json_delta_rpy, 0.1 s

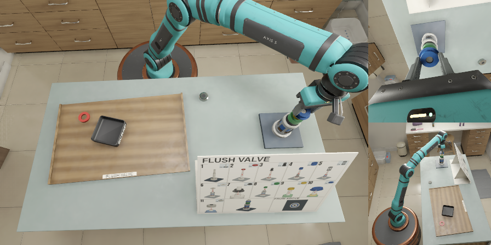R 869 97 1078, -1 0 -100, -49 -87 0, 43. Base. Camera 868 -363 1688, -31 20 -93, 60 80 -3

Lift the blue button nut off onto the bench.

{"arm": {"position": {"x": -6.2, "y": -0.4, "z": 10.5}, "rotation": {"roll": 0.0, "pitch": 0.0, "yaw": 0.3}, "grip": 0.29}}
